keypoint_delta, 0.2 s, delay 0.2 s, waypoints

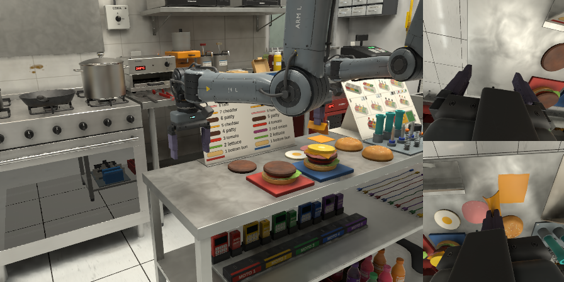R 421 353 1321, 0 100 0, 79 0 61, 4. L -74 328 941, 0 100 -1, 87 1 50, 94. Base. Camera 1246, -1 30 95, 100 3 0

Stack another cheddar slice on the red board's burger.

R495490495497500497503500503 L500500500504500502496500498 B499500500
